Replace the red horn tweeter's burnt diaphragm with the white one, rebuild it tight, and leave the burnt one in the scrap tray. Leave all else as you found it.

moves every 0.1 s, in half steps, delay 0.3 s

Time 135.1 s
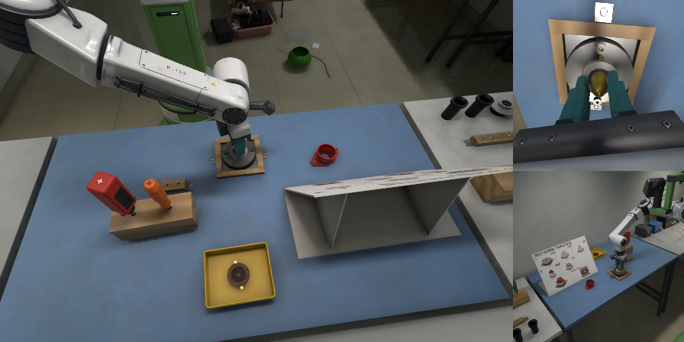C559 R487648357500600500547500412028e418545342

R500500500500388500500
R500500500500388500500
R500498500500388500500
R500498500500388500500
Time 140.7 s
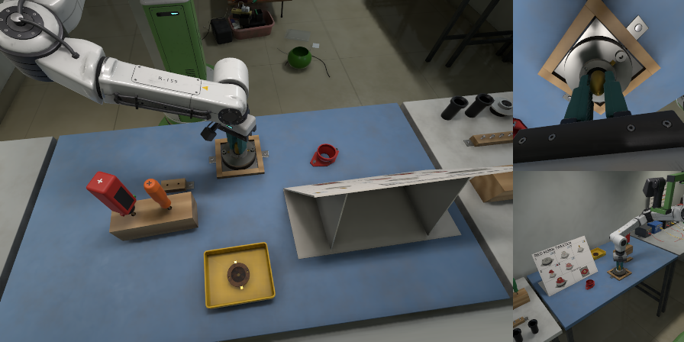C559 R487648357500600500414500550020e410561346

hold
hold
R500500500500478500500
R500500500500438500500
R500500500500408500500
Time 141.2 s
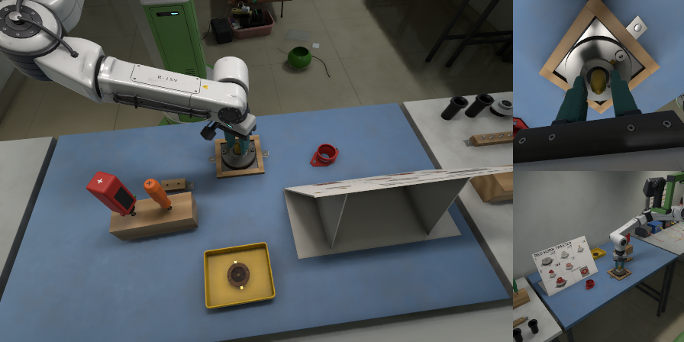C559 R487647357500600500414500550034e410560346

R498500501500398500500
R500500500500398500500
R500500500500398500500
R500498500500396500500
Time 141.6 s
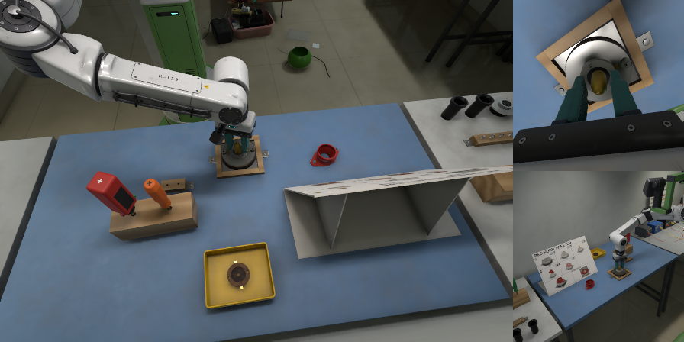C559 R487647357500600500400500505034e412556345

R500498503500396500500
R500498500500398500500
R500500500500398500500
R500500500500420500500
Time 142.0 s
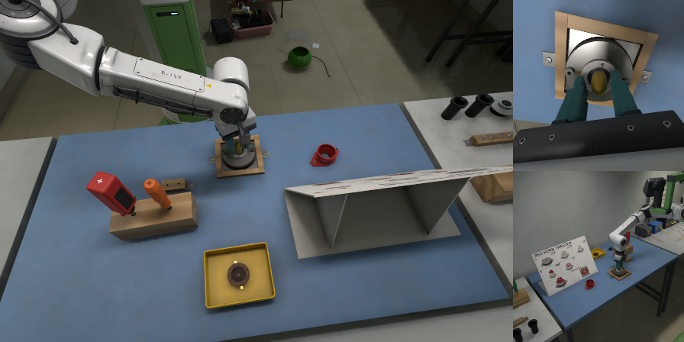C559 R487647357500600500418500443034e414552344

R498500501500460500500
R500498500502488499500
hold
hold
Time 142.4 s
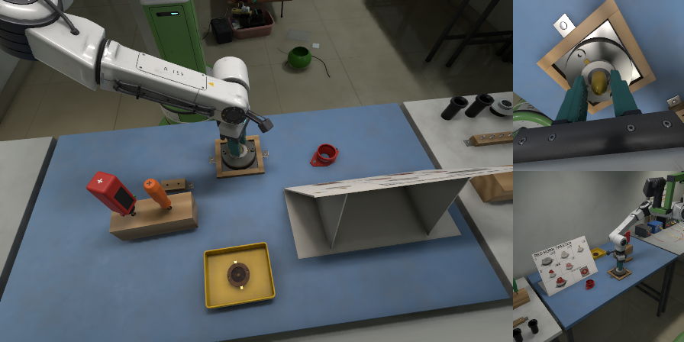C559 R487647357500600499476499403034e416547343

hold
R503466500500502500540
R510436500499500498500
R536444499497496490500
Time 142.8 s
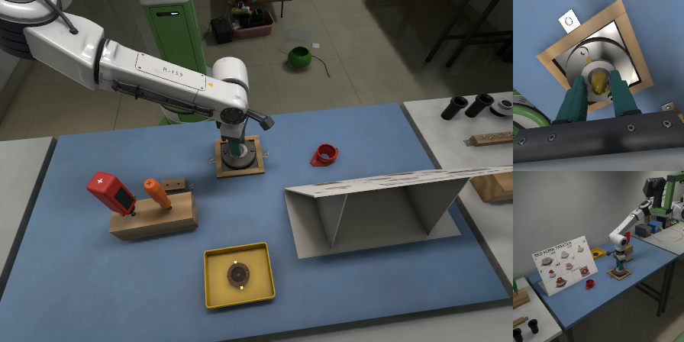C559 R487647357500600500478500402034e416547343

R566474500498492480500
R590498500499490471500
R605508499497490465500
R609514499496490463500
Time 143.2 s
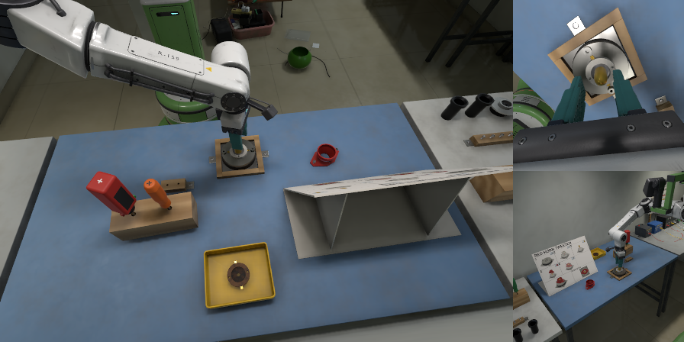C559 R490638357504600499479500402045e416542342

R610514500496488463500
R609514499496488463500
R609512499496488463500
R609512499496488463500
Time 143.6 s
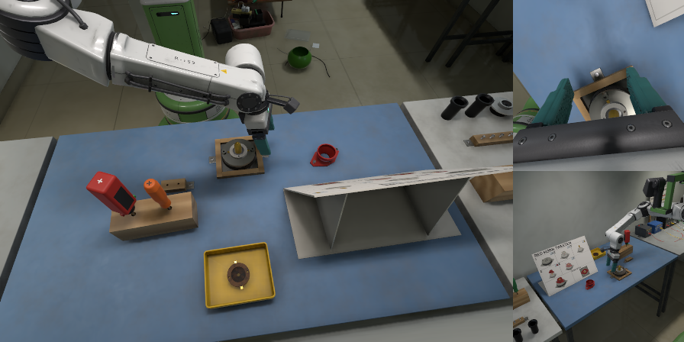C559 R514639356529596499488502401074e423552344

R610510500496488463500
R609512501495490462500
R600510500496490463500
R563506499497494478500
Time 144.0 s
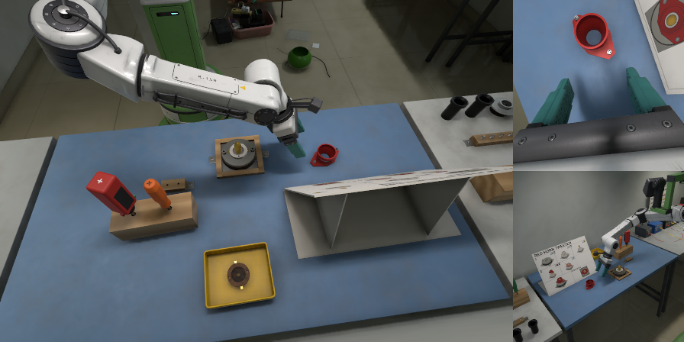C559 R537642356552585501497502400074e431563347

hold
hold
hold
R500500500
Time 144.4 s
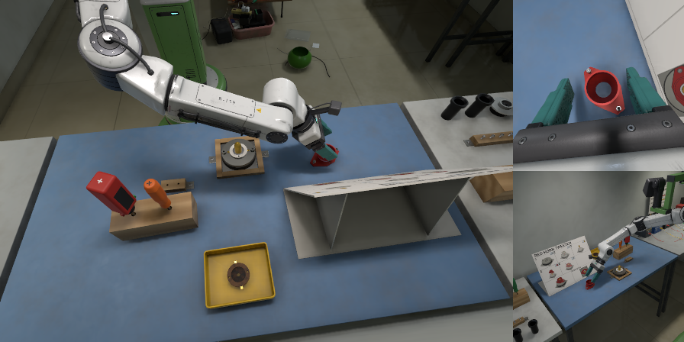C559 R553644356567574502504500400074e437571352

hold
R500510500
R503528500
R503540500502500499500
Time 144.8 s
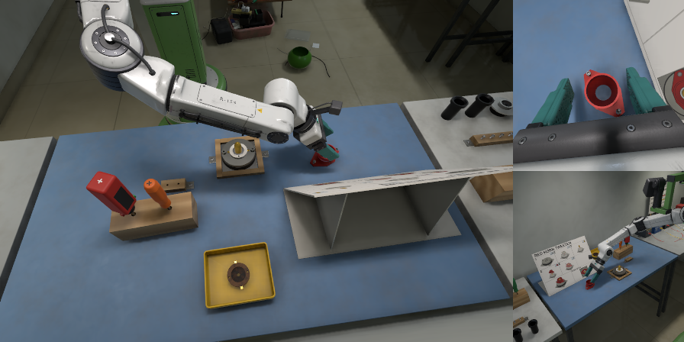C559 R553644356568574502503500400074e436571352

R500542500
R500530500
R500514500
hold
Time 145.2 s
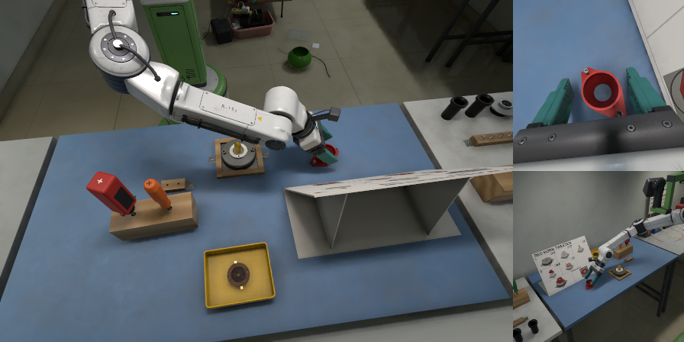C559 R554651356568573503503501400074e437576354

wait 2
R498498501500500500460
R498498501500500500460
R500500500500500500460
hold
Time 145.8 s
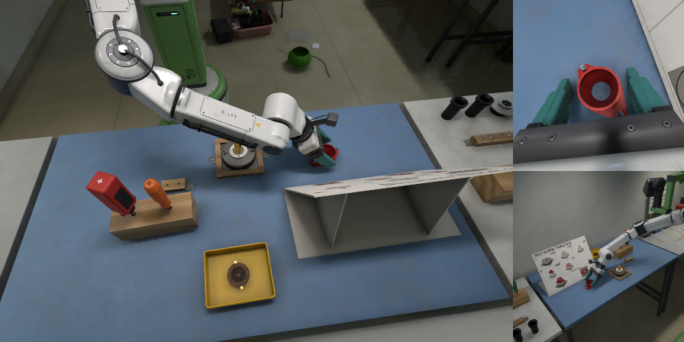C559 R554653356568573502503500400074e438577355

hold
R500498500500500500460
R500498500500500500460
R500498500500500500490
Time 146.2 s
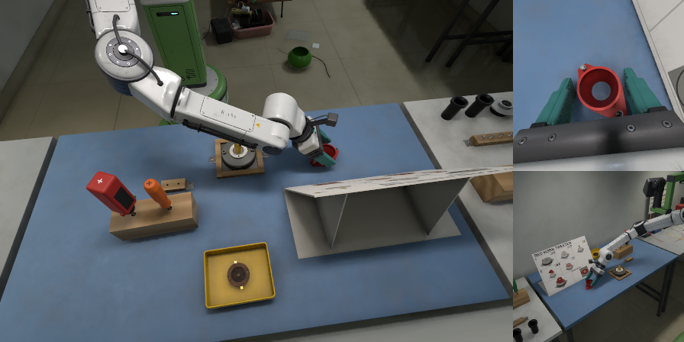C559 R554653356568573503503500400059e438577355

R500492500500500500490
R500478500500500500490
R500454500500506500500
R499426498500512500500
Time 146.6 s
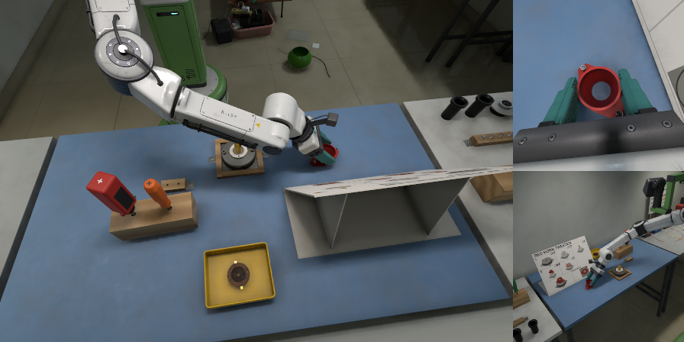C559 R554652356568573503503501400055e438577355

R495410496498516501500
R488412496498516501500
R470432499500516500500
R441460500502516499500
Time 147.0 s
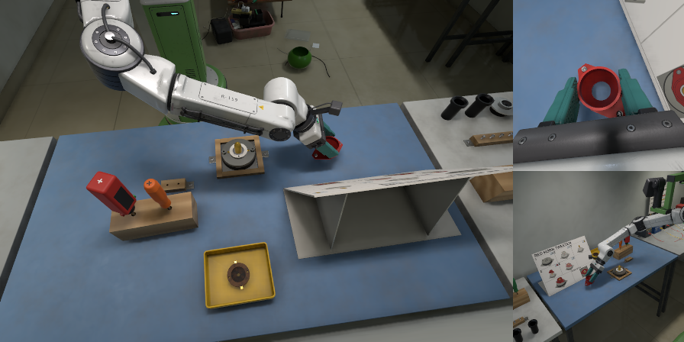C559 R553639356568573497496500400055e436567350

R420480501500514500500
R408492501500514500500
R405498501500514500500
R402500501501512502500
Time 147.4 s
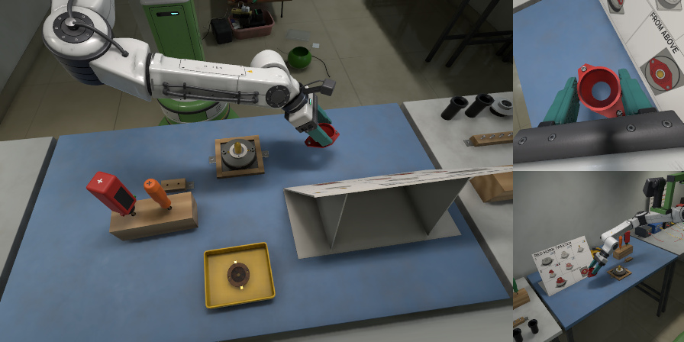C559 R544629355568573490486500401055e428563347

R402500503501512502500e404508514
R401500502500514500500e403506519
R401500502500514500500
R402498501501512502500
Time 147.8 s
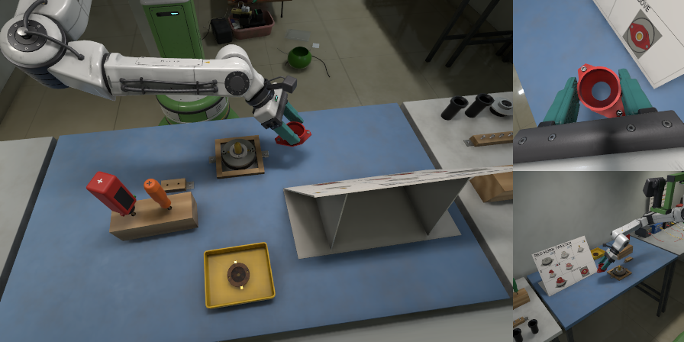C559 R522628355566573483475500403055e403567350

R402500501501512502500
R402500501500514500500e408496543
R420508501500512500500
R450520501
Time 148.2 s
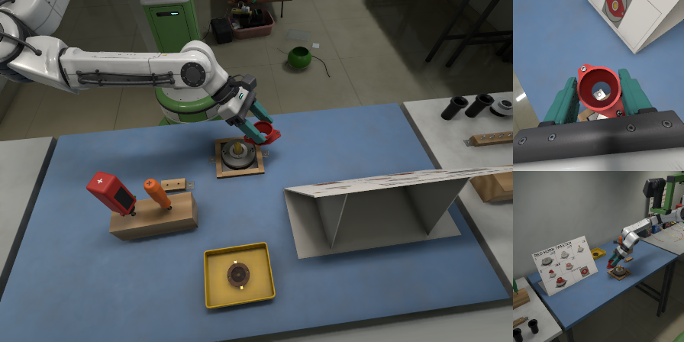C559 R501628355564573477466500406055e383568356

R477524502500502500500
hold
hold
R500500500501500502500
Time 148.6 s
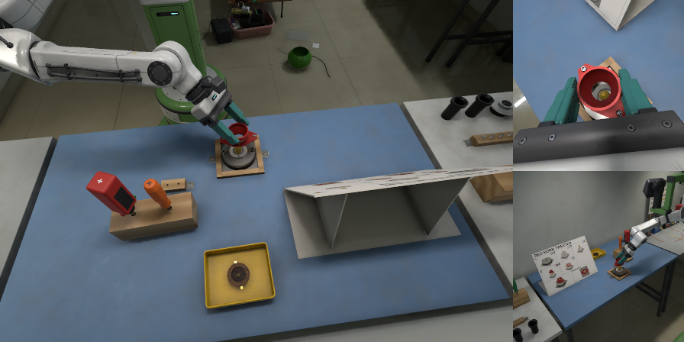C559 R489631356563573473460500408055e372568363

R500500500
hold
hold
R500504500
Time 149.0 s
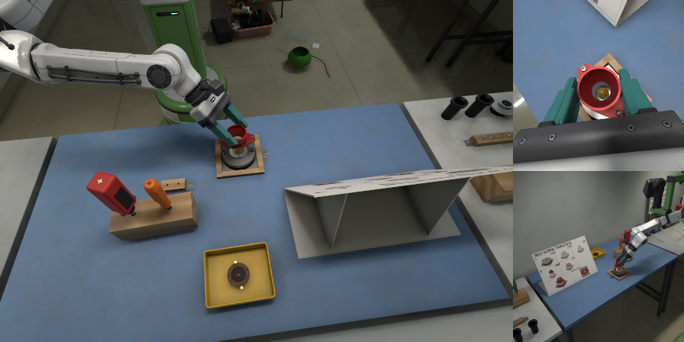C559 R489632356562573473460500408055e372569363

R500512500500502497500
R500522500
R500530500
R500532500
R498528501
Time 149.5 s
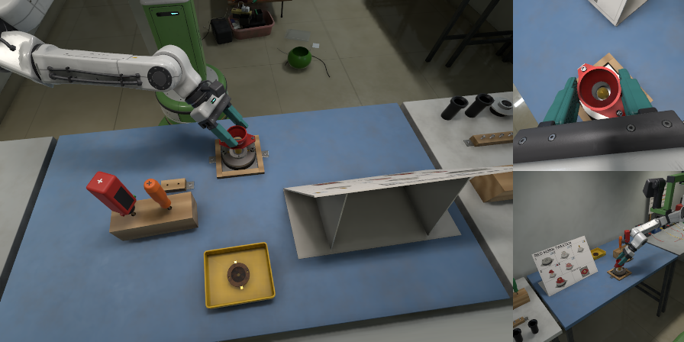C559 R489634355563573473459501409055e371571364

R500522500
R500516500
R500510500
R500506497
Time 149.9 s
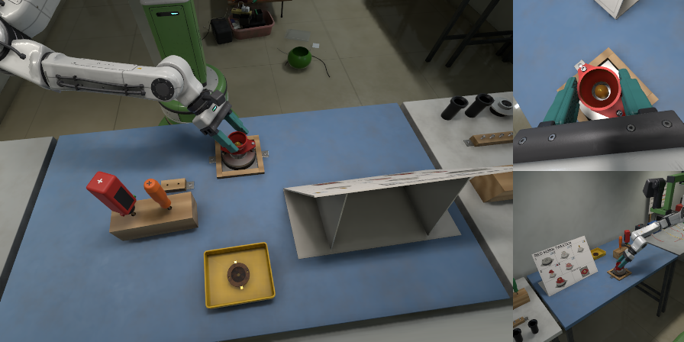C559 R489640355563573473459501409055e372574366

hold
R504500502
R502498506e502496496
R497498507e499496498
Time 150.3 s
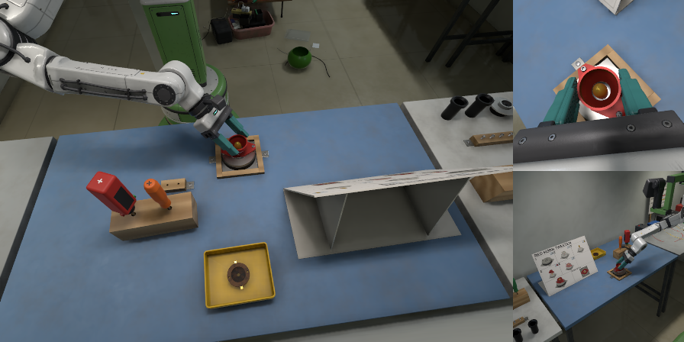C559 R489643355563573473459501409055e372575366

R494500502
R493500497
R498500497
R502500499
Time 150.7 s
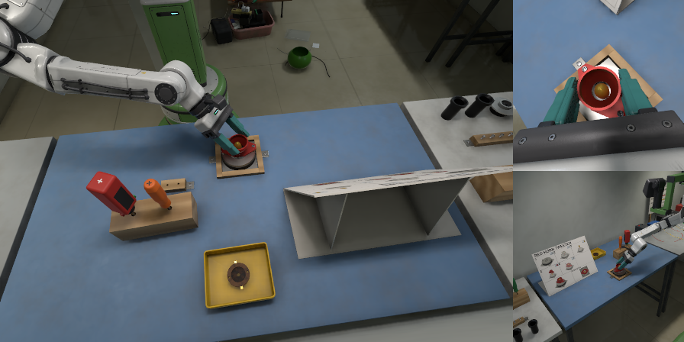C559 R489642356563573473459501409055e372575366

R504502499
R503504500
R500504500
R500506500
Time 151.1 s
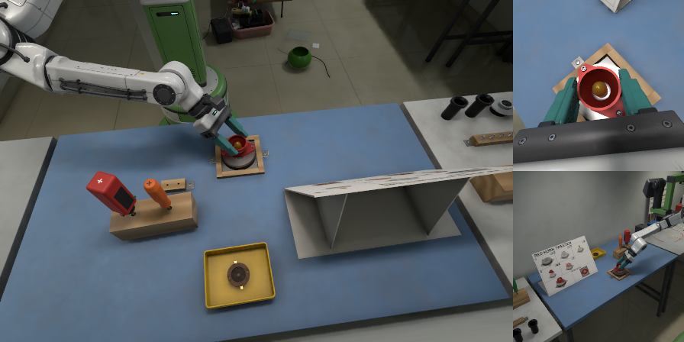C559 R489643355563573473459501409055e372575366

R500504500
hold
hold
R501502502502500499513
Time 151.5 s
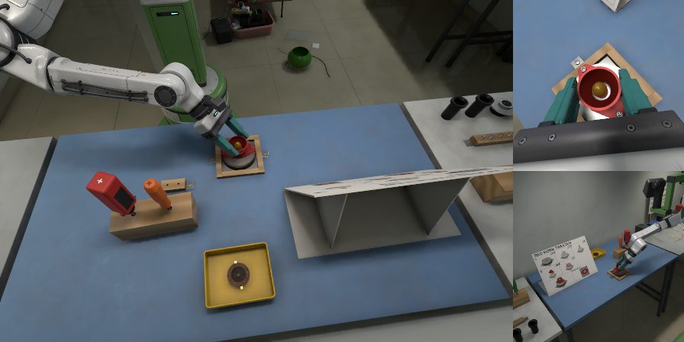C559 R489644355563573473459501409055e372575366

hold
hold
hold
hold
hold
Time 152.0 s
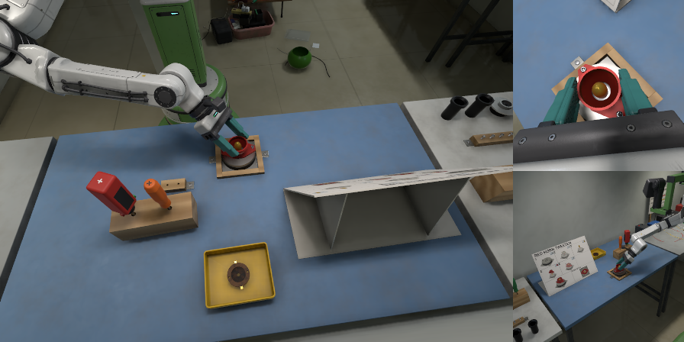C559 R489644355563572473459501409057e372576366

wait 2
R494464499500500500518
R485432493500500503500
R457434481506506513500e480424475
R429456472513512522500e479406473
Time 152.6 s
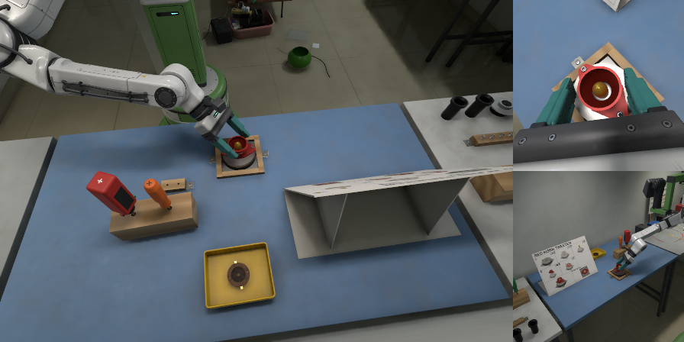C559 R489642355563572473459502409068e372574366

R409468464516514530500
R398472460518516532500
R392474459518516532500
R389474461516516530500
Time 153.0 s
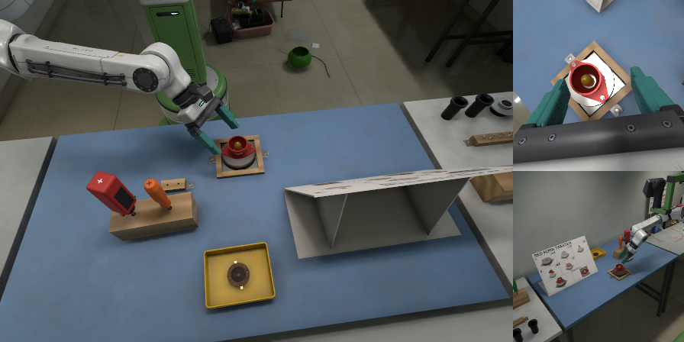C559 R475631350551582475453502412086e367556361

R390472463513514525500
R394472465508512514500e454428535
R401470467495508496500e426454569
R408470467483506480500
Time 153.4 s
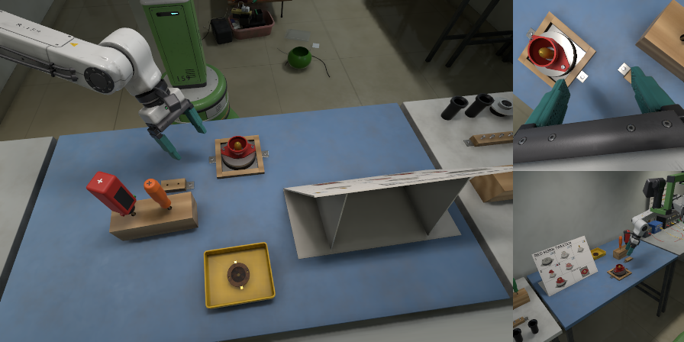C559 R453625342530593480443500418086e360537363

R408472467479504471500
R412476466478504469500
R422488462476504470500
R436504457476504470500
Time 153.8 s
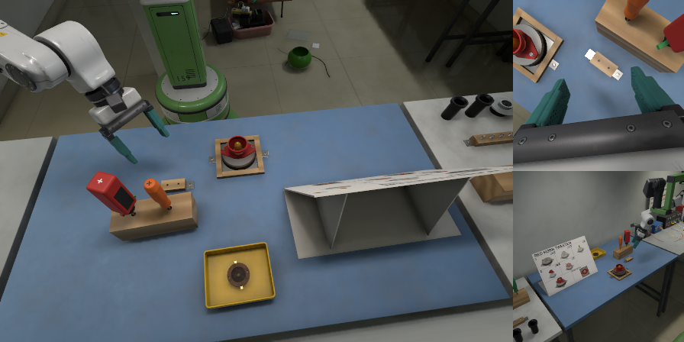C559 R435619336536589473439500420086e347531376

R450522450475506471500
R463536445475506471500
R477550440475506471500e520684587
R483554441476506473500e544676569
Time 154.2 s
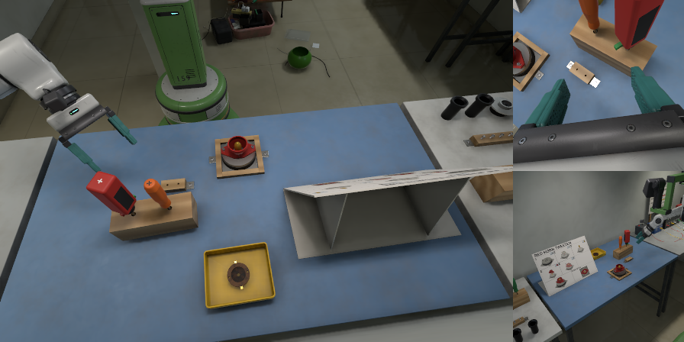C559 R418619326554572456437500423086e332543403

R492536461483504483500e539612541
R500514486493502493500
hold
hold
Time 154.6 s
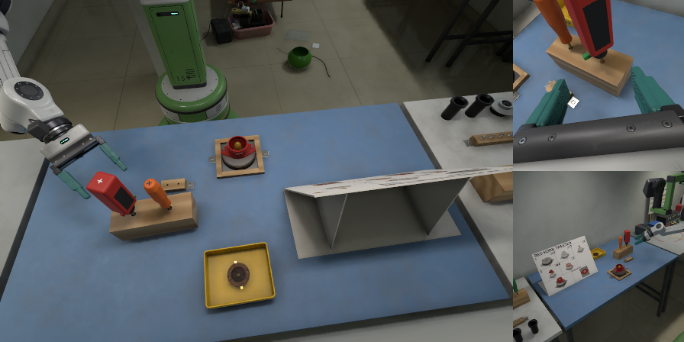C559 R414629315563554444433500425086e338575417

hold
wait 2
R501500502
hold
hold
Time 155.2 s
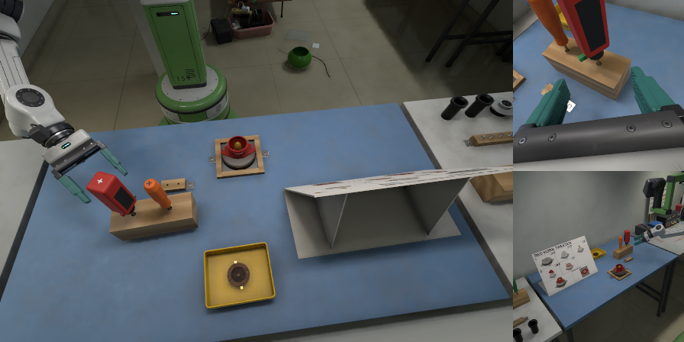C559 R414629315563553443433500425086e339576418

hold
R520504483
R538508468500498500500
R545510463
R537508469
R534506471
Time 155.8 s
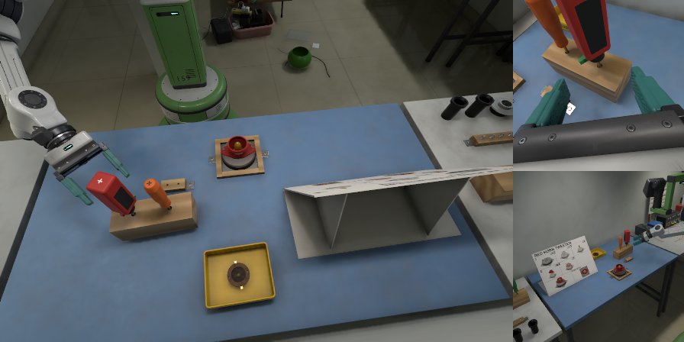C559 R418630311564553444434500425086e340576413

R529506475
R518504485
hold
hold
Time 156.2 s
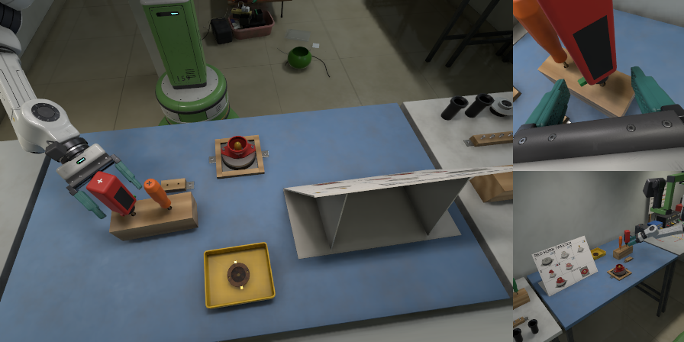C559 R425631306564553444434500425086e343576405

hold
hold
hold
R498500501
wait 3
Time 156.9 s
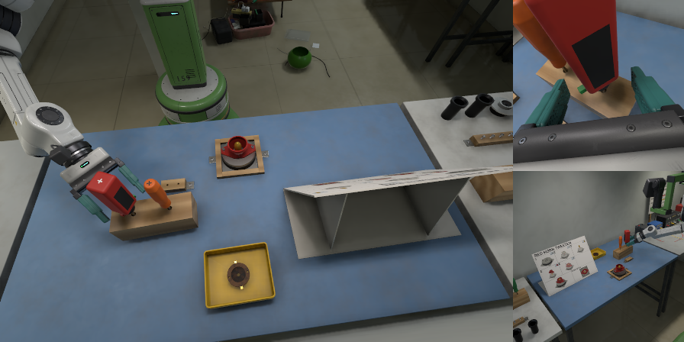C559 R426632305564553444434500425086e344576402

R500500500500500500461
hold
hold
hold
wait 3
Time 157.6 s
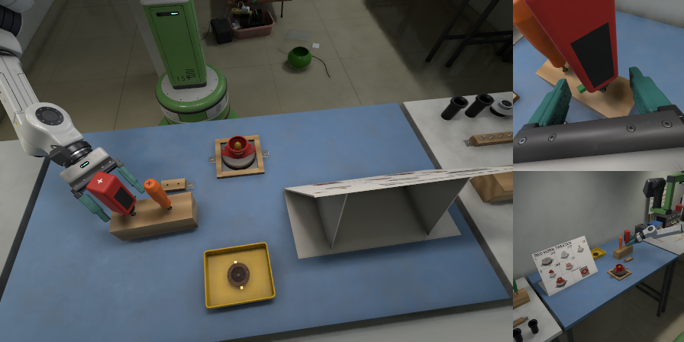C559 R426632305564553444434500425072e344577402

hold
hold
hold
hold
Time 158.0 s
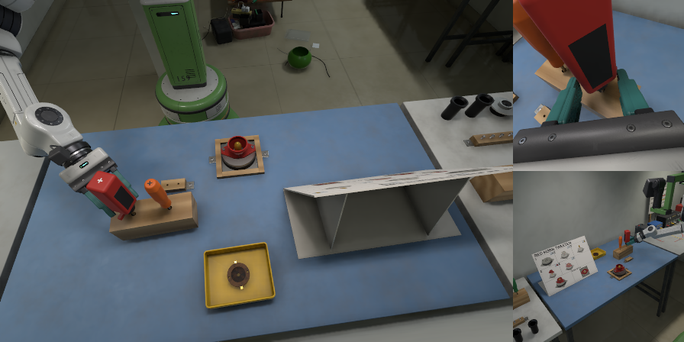C559 R426632304564553444434500425050e344576402

hold
R501498502500500500521
hold
hold
hold
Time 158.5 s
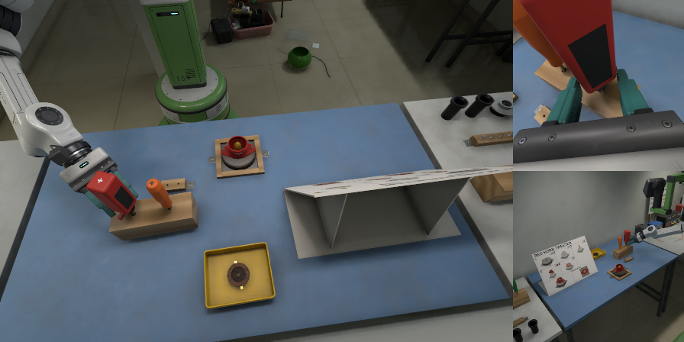C559 R426632304563553444434500425049e344576402

hold
R500500500
hold
hold
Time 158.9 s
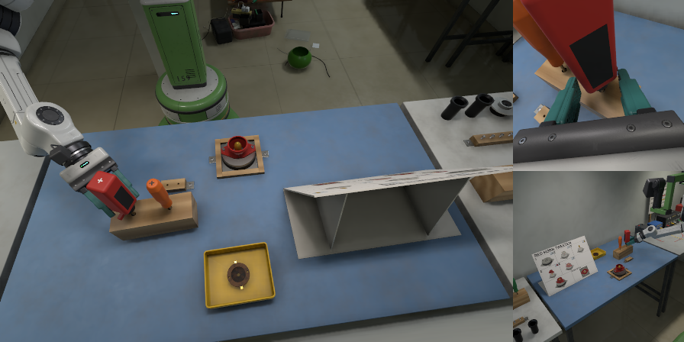C559 R426632305563553444434500425062e344576402

R504494499500490500500
R512484496500476500500
R515476494500464500500
R515472494500460500500
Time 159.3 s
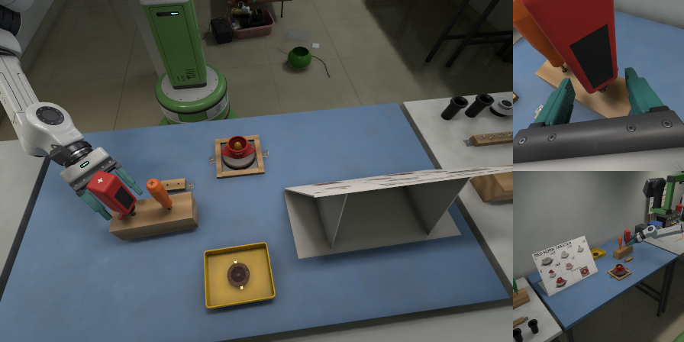C559 R426632305564553444434500425070e344577402

R515472494500460500500
R517472493500462500500
R514478495500470500500
R506488498500484500500
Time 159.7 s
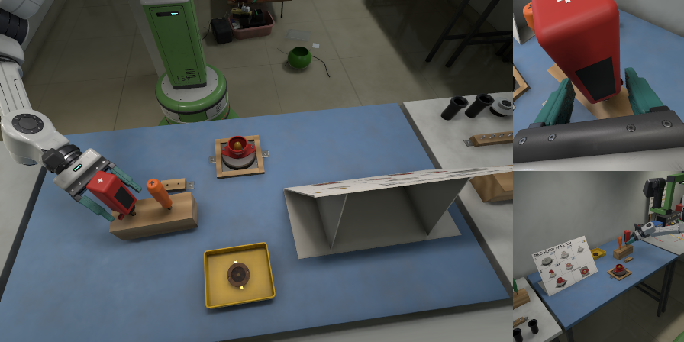C559 R429627303576553462455500410070e348579397

hold
hold
R500500500500502500460
R500500500500500500460
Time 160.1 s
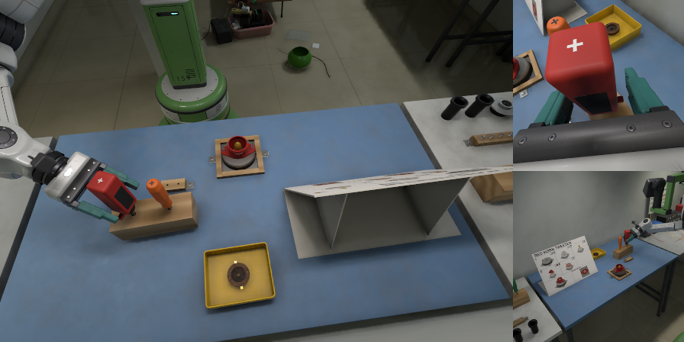C559 R431623303581553476472500404070e350578391

R500500500500500500460
hold
R498500501500500500460
R498500501500500500460
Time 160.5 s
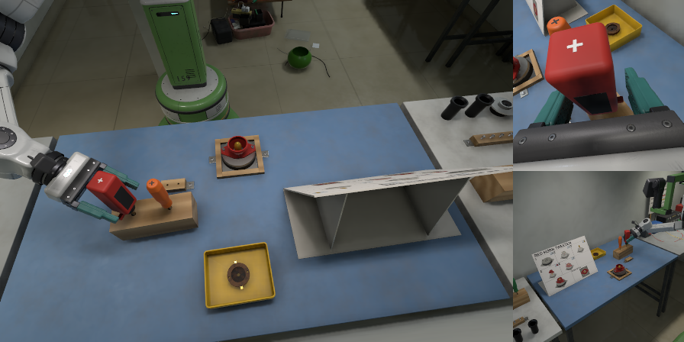C559 R431623303581553476472500404070e350578391

R500498500500500500460
R500498500500500500490
R500496500500500500490
R500476500500500500490
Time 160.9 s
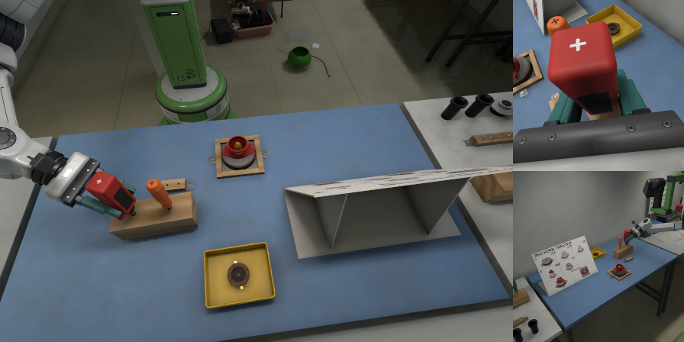C559 R431623303581553476472500404046e350578391

R500452500
R500422500
R501404502
R504404512501500502500
R510420525502500506500
